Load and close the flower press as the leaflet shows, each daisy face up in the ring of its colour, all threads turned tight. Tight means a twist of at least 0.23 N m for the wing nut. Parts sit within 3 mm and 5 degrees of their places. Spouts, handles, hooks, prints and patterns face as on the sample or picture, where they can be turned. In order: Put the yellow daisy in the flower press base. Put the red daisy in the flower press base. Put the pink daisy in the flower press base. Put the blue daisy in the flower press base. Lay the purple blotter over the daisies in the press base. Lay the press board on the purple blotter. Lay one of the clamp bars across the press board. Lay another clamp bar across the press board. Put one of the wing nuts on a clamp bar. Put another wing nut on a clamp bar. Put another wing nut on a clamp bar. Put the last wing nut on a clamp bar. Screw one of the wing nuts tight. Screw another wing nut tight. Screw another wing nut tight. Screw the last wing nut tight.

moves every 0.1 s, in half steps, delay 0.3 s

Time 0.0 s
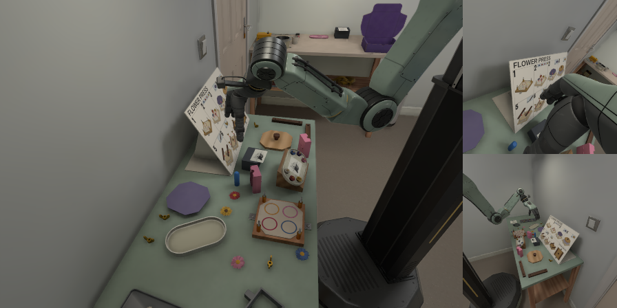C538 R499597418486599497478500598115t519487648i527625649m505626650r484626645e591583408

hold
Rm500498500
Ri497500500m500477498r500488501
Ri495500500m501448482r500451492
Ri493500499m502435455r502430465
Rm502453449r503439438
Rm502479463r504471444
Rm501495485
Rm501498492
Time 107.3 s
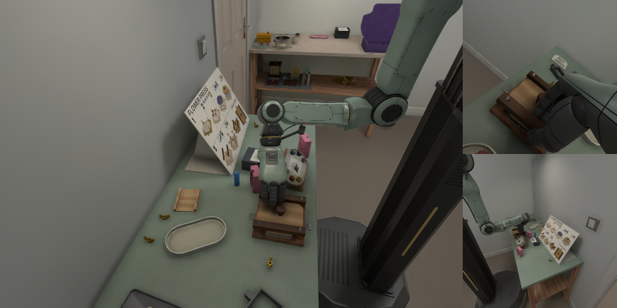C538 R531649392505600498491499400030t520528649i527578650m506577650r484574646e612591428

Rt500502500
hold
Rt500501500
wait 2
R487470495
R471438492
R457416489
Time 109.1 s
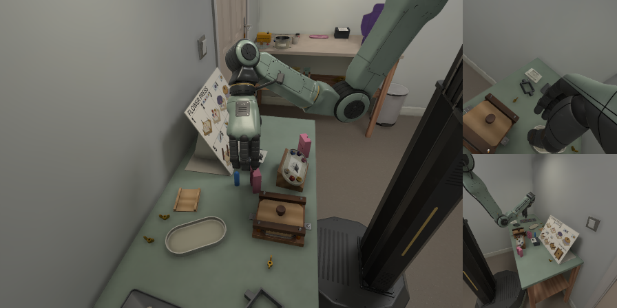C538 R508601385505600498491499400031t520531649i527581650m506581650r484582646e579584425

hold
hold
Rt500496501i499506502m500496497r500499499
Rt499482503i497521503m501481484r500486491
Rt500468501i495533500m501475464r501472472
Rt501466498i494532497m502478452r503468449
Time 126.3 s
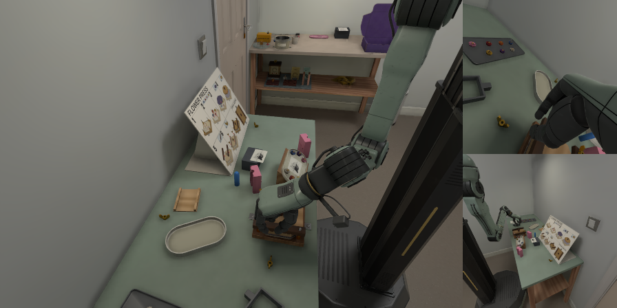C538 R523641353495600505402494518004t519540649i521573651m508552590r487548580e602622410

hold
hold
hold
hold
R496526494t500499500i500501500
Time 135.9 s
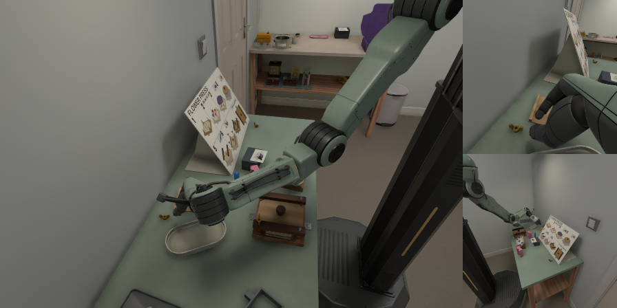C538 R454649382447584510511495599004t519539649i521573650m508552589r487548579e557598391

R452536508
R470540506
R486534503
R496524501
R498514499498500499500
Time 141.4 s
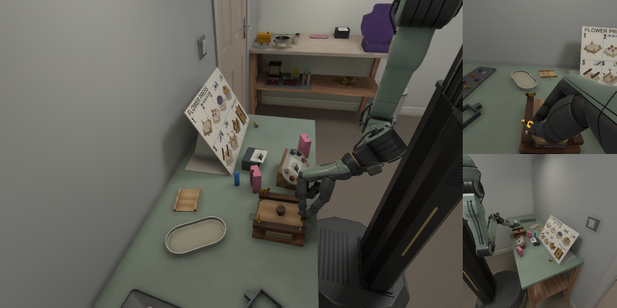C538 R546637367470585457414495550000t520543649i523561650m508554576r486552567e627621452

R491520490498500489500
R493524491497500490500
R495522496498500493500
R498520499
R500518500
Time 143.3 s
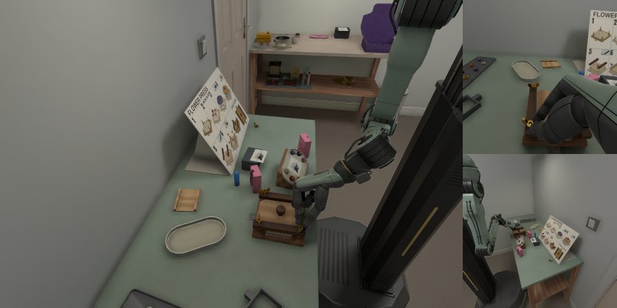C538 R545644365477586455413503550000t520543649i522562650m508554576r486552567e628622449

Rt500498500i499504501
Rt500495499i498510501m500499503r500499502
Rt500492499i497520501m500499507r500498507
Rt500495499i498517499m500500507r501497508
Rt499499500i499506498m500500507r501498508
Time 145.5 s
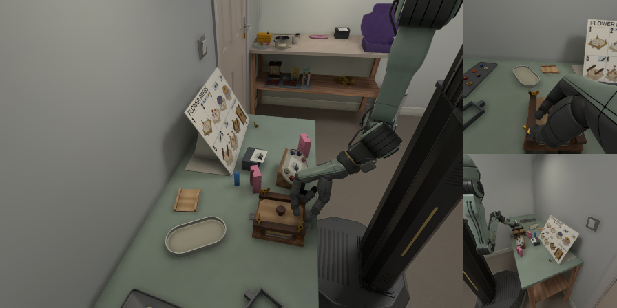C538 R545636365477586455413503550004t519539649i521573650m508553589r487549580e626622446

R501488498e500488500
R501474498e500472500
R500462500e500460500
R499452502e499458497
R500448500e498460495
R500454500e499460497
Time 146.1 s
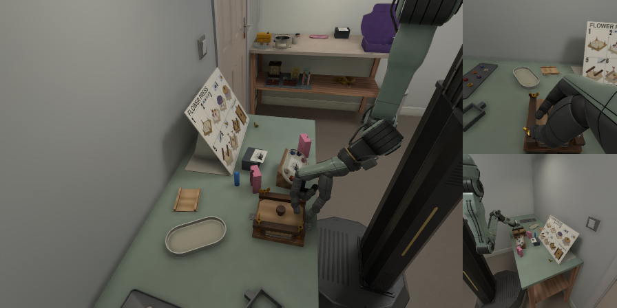C538 R545631364477586455413503550004t519539649i521573650m508553589r487549580e626617446

R500460500e500460500
R500460500e500460500
R500460500e500460500
R500460500e500460500
R500462500e499460502
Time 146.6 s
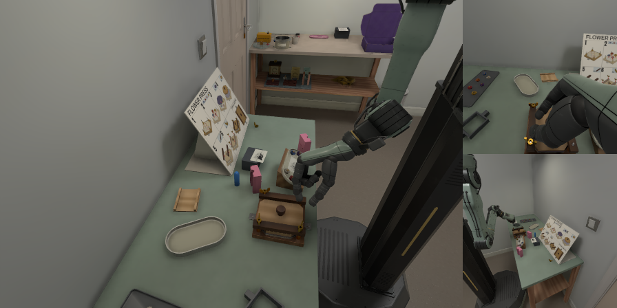C538 R545619365477586455413503550004t519539649i521573650m508553589r487549580e626606446

R500460500e500460500
R500460500e500460500
R500460500e500460500
R500462500e501460503
R500468500e502458505
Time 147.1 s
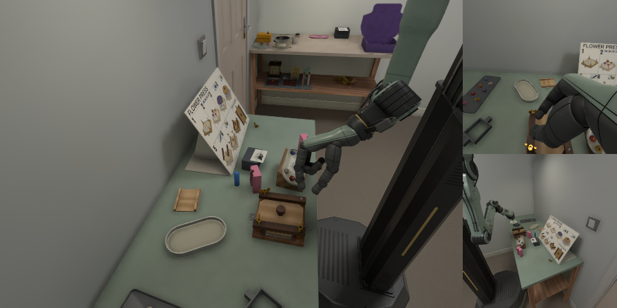C538 R545608365477586455413503550004t519539649i521573650m508553589r487549580e625595445

R500478500e504464508
hold
hold
hold
hold
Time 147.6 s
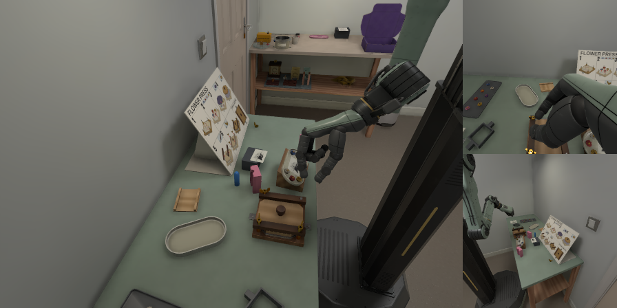C538 R545599365477586455413503550004t519539649i521573650m508553589r487549580e626586446

hold
R488506517499506502500
R476514538499514502500
R462520558499522502500
R452524572499528504500
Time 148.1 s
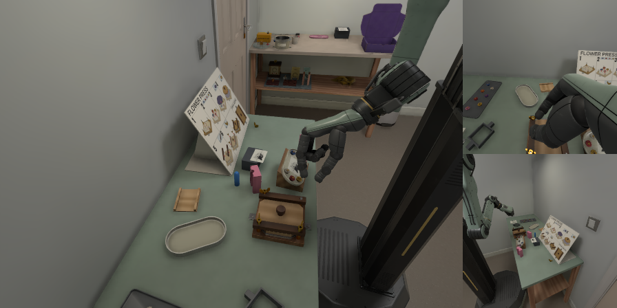C538 R543600366476586455414503551004t519539649i521573650m508553589r487549580e627586447

R448528579499534504500
R448530579499536504500
R449528577501538504500
R450528573501540504500
R451528571501540504500
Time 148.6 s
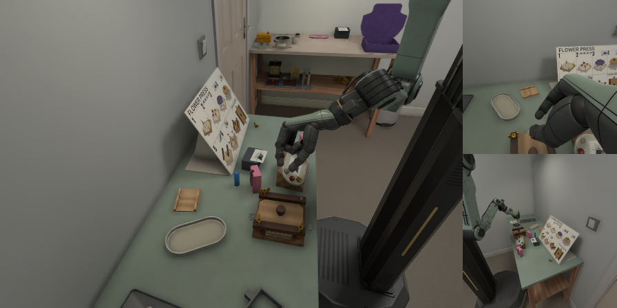C538 R530607385463585462431502572004t519539649i521573650m508553589r487549580e633585446

R449526569501538504500
R453526566503538503500
R453524566503540503500
R457524565503540503500
R461526567501538503500
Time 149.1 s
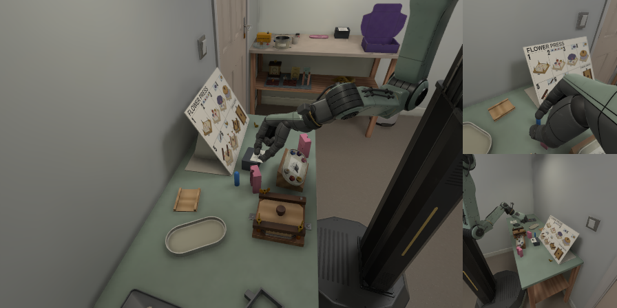C538 R516614405449583477460501592004t519539649i521573650m508553589r487549580e631587438

R468526569501538503500
R477526570504540501500
R483526570504540501500
R489526572502538501500
R496526575502538501500
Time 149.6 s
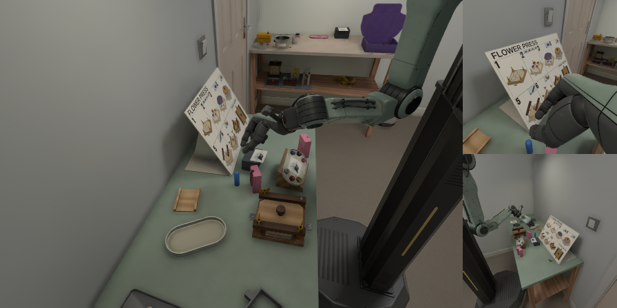C538 R506622425443582498495499600004t519539649i521573650m508553589r487549580e622588431

R503526573503538499500
R509526574503538499500
R516524574503538499500
R525524573501538498500
R529524572501538498500
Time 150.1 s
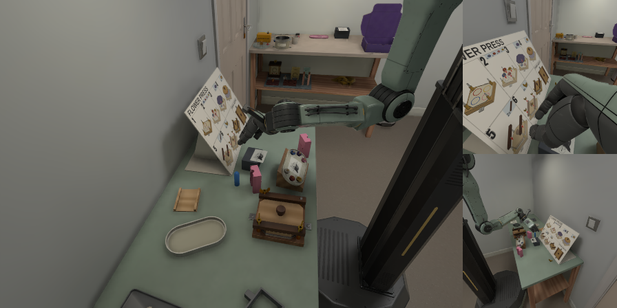C538 R506629446446582518530498595004t519539649i521573650m508553589r487549580e614589428

R531526573501538498500
R532526576501538498500
R533526580501538496500
R532526582499538496500
R531526584499538497500
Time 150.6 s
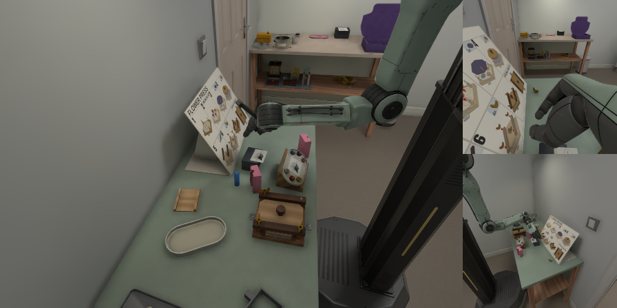C538 R514636467457583536561498579004t519539649i521573650m508553589r487549580e609588427

R535526585499536497500
R534526587499534497500
R533528584499532497500
R528524576501528498500
R523518559501520498500
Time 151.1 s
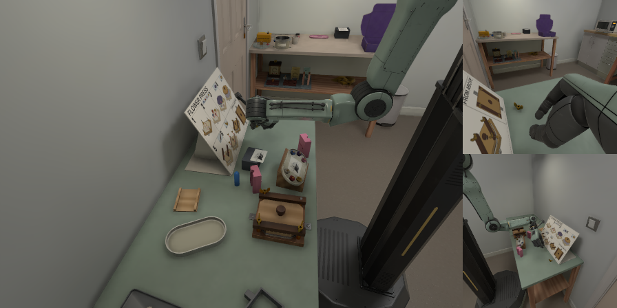C538 R524644491473584547584497554004t519539649i521573650m508553589r487549580e600587431

R514508533501512498500
hold
hold
R500500500
R499504504
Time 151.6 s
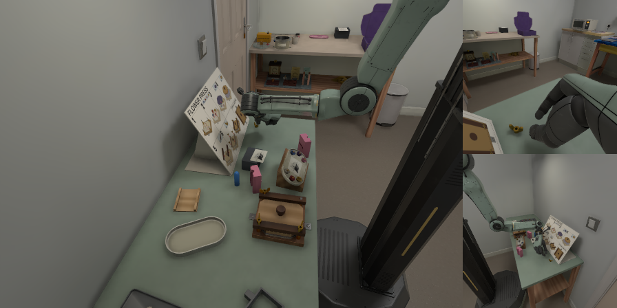C538 R530648504482585550592496540004t519539649i521573650m508553589r487549580e594586435

R490514522
R483528541
R483538541
R490542528
R495534513
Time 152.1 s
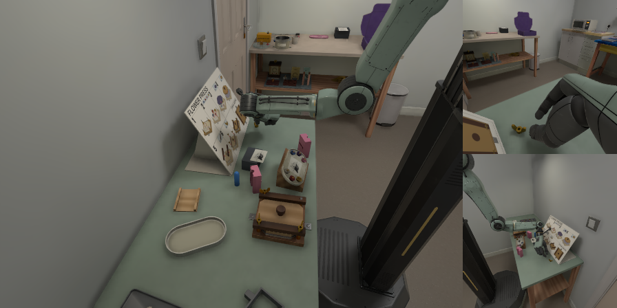C538 R528651509482584551592495540004t519539649i521573650m508553589r487549580e590585437

R498524506
R499514502
R500504500
hold
hold
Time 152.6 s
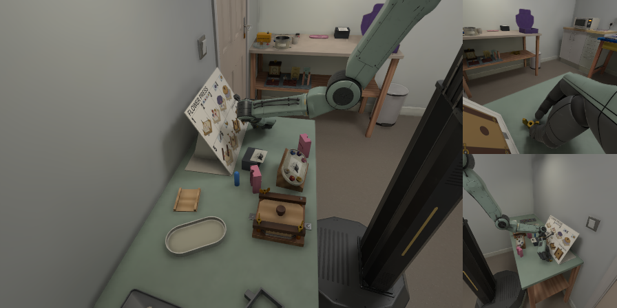C538 R526659513482584551592495540004t519539649i521573650m508553589r487549580e584583440

Rt500503500i501496500
Rt500505500i501494500
hold
Rt500505500i501494500
Rt500505500i501494500
Ri500495500
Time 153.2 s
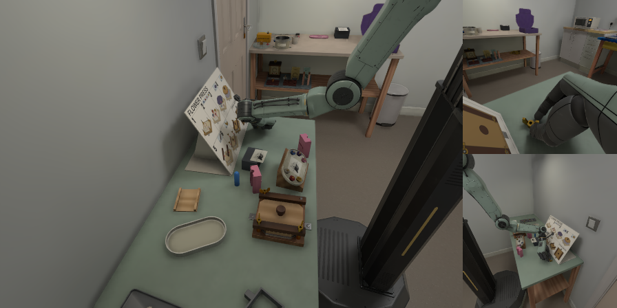C538 R526659513482584550592496540000t520543649i522568650m508553589r487549580e584583440

Rt500502499
Rt501506498i501493497m500500498r500500498
Rt501509497i501493497m500499496r500500496
hold
Rt501509497i501496498m500500496r500500497
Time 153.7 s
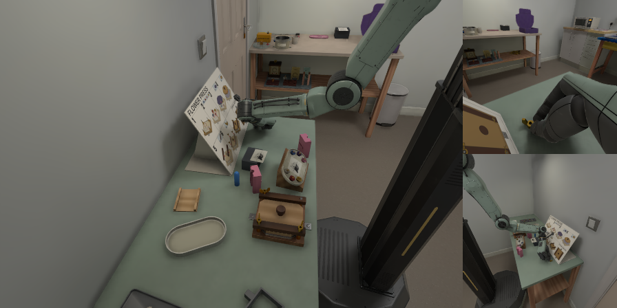C538 R526659513482584550592496540000t519544649i522563651m508553589r487549579e584583440

R500490500m500500496r500500497
R500468500m500500496r500500497
R498440499500498500500i500497498m500500496r500500497
R499418496500496500500m500500496r500501497
R494410476500488500500
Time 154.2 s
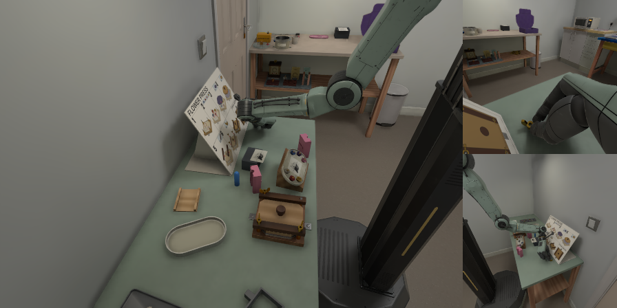C538 R526656513482585550592496540000t519544649i523561650m508552582r487549574e586584439

R484418450501478503500m500500497r500501497
R476438425503472503500
R471460411503470503500m500501498r500501497
R469478404501468503500
R467490403501464503500
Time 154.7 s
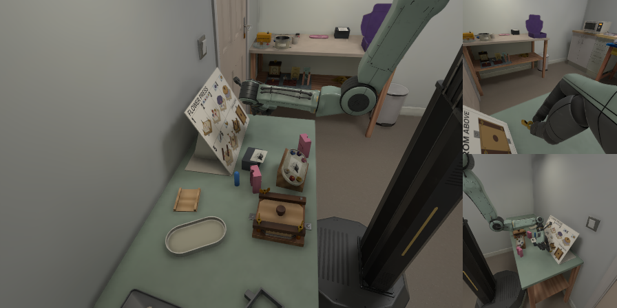C538 R523635503473584547585497553000t519544649i522561650m508552577r487550569e597587433

R465498402501462503500
R466502400501462504500
R469502399499462504500
R475502399499460502500
R481502400499458502500
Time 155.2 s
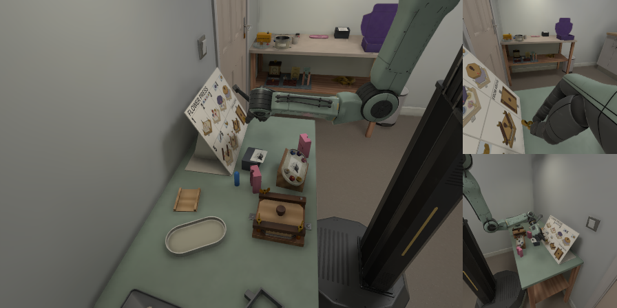C538 R513632476457582537563498578000t519544649i522561650m508553576r487551567e607588428

R492502399497458501500
R507502400497460501500
R521500401499460502500
R537500405500460500500
R550502410498460499500
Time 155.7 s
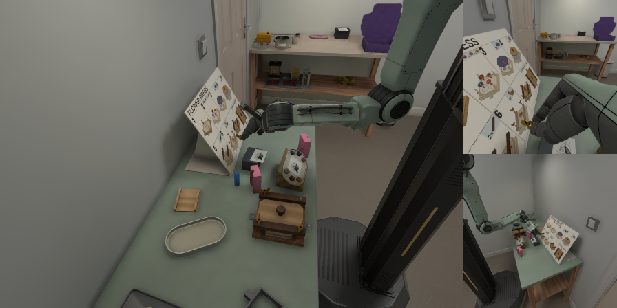C538 R509632448446582519531498595000t519544649i522561650m508553576r487551567e617589429

R559502415498460499500
R569500423499460497500
R573500429499462497500t502510497i500498499m500501499r500501500
R571502434501466498500
R568502437501468498500
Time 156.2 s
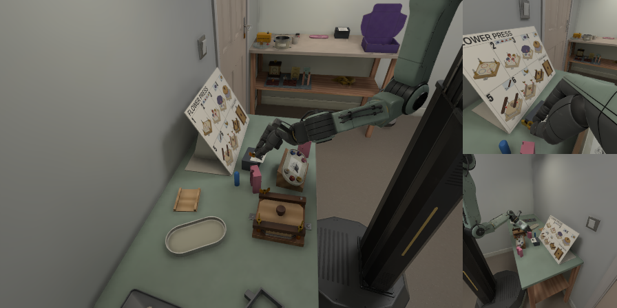C538 R523631423443582499495498600000t519544649i522561650m508553576r487551567e633586439

R562502440501472498500
R559504443501474496500
R558506445501474496500
R558508445499476496500
R556510446499478497500
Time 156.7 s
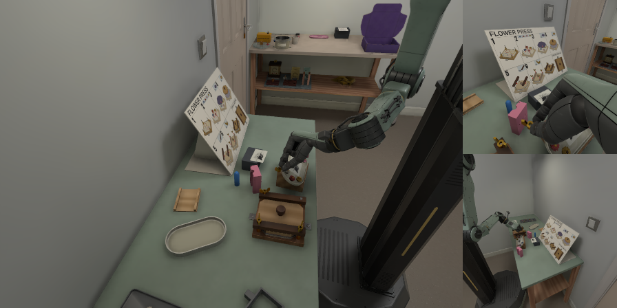C538 R541631406447583486469496595000t520544649i522561650m508554575r487552567e635583456

R546520455501480498500
R532530469501484498500
R517524483501490498500
hold
hold
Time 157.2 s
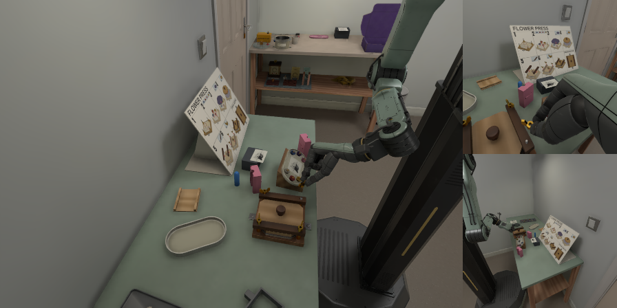C538 R555636393451584477451495587000t520544649i522561650m508554575r487552567e626582463

hold
R492512497496500494500
R486526497491500490500
R488526498492500493500
R496522501495500496500
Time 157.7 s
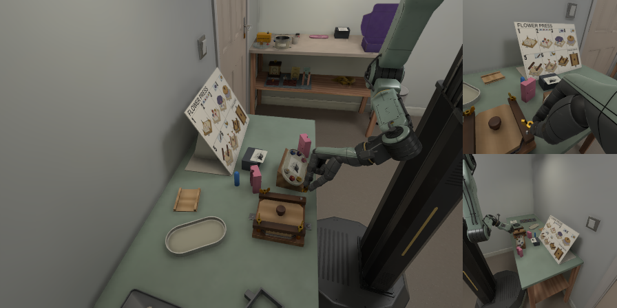C538 R555638392453585476450497586000t520544649i522561650m508554575r487552567e626582463

R498520499
R500518500
R500512500
hold
hold
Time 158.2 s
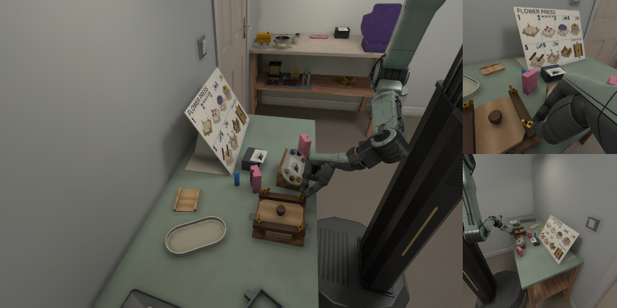C538 R553644392456585472450503587000t520544649i522562650m508554575r487552567e629582461

hold
Rt501505499i500499500
Rt500501500i500501500
Rt500499500
Ri500501500
Rt500499500
Rt500499500i499503501
Rt500496499i499508501m500500501r500500501
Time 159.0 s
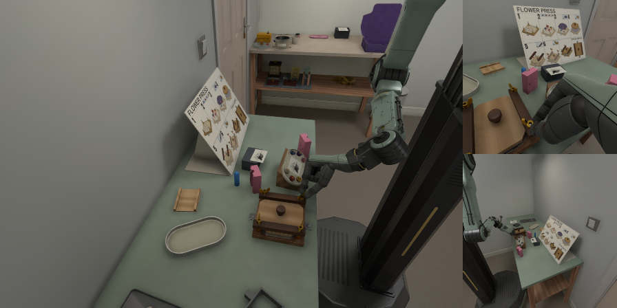C538 R553644392456585472450503587000t520542649i523562650m508554575r487552567e629582462

Rt500492499i498515500m500499506r500498505
Rt500493499i498517500m500499507r500497508
Rt500498500i499508499m500500507r500497508
Rt500502500i500501499m500501505r500499506
Rt500503500i501496499m499501504r500500504
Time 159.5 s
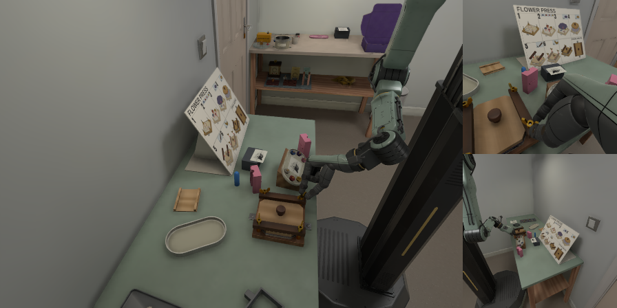C538 R553645392456586472450503586006t520536649i521570651m508553579r487550570e629582461

Rt499503500i500497500r500500503
Rt500503500m500500502
Rm500500502
hold
Rm500499502
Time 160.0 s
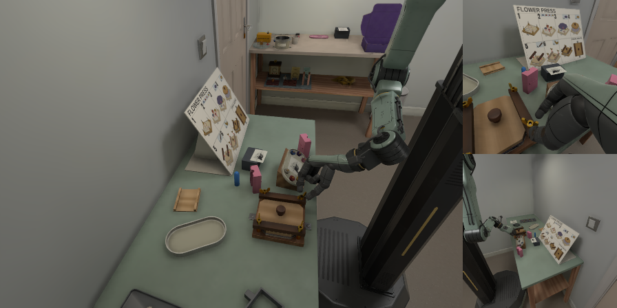C538 R553645392456586472450503586006t520539649i521573651m508554587r487548579e629582461

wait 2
R500484500m500499501
R500470500
R500462500
R500460500
R500474500
hold
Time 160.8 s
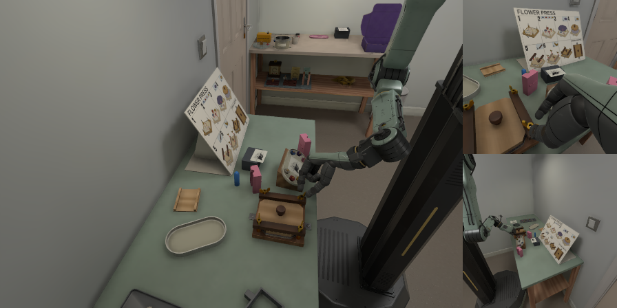C538 R553640392457586472450503586004t520539649i521573651m508552590r487548579e629582462

hold
Ri500501500
Rt517506500i499516502m500501503r500500502
Rt545525490i499548498m498514538r500499519
Rt558546473i503577482m496566561r496530556
Rt543561455i512578467m495618534r492591556
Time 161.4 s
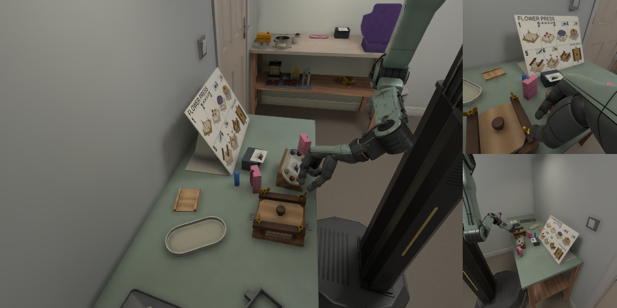C538 R553636392457586472450503586004t520539649i521574651m508552590r487548579e629582462

Rt506564448i509549471m498616493r492617521
Rt491541465i510519484m502569471r495596480
Rt492516486i505504496m503515489r499535483
Rt498498502i500490509m502490508r500507494
Rt498483512i490456528m499443525r501470518
